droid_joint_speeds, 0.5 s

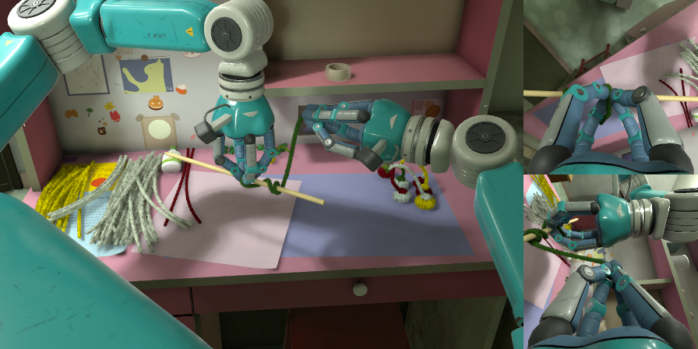R joints 73 31 -34 81 135 -57 -7, 503 37 290, -21 98 0, 75 17 64, 0, tips 0 -4 123, 5 0 127, 0 10 129, -6 0 128. L joints 112 50 -76 98 -67 93 -140, 445 115 198, -1 0 -100, -84 54 1, 1, tips 0 5 120, 9 0 120, 0 -9 120, -11 0 121. Torso joints 277. Camera -1 -329 582, 63 58 -52, 67 -74 -2

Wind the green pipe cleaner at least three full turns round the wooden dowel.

[-0.28, 0.21, -0.04, 0.63, -0.07, 0.29, 0.15, 1.00, 0.000, 0.000, 0.000, 0.000, 0.000, 0.000, 0.000, 0.000, 0.000, 0.000, 0.000, 0.000, 0.01, -0.10, 0.00, -0.48, -0.04, 0.15, -0.35, 1.00, 0.000, 0.000, 0.000, 0.000, 0.000, 0.000, 0.000, 0.000, 0.000, 0.000, 0.000, 0.000, 0.000]
